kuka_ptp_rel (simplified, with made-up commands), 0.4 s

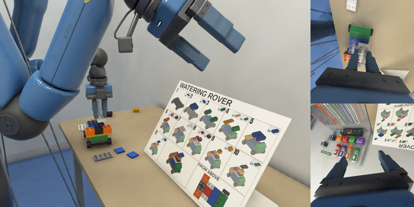R joints 4 12 141 0 -97 -32, 551 -249 410, 81 -6 -58, -25 86 -44, 94. L joints -7 -30 135 0 -105 -62, 247 195 115, 0 0 -100, 93 36 0, 25. Torso joints 741. Base. Camera 432 -645 449, 4 95 -32, 100 -3 3

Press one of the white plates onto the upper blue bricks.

L: PTP_REL {A1 0.22, A2 -0.31, A3 -0.84, A4 -0.12, A5 1.19, A6 0.00}
L: GRIP(0.0)
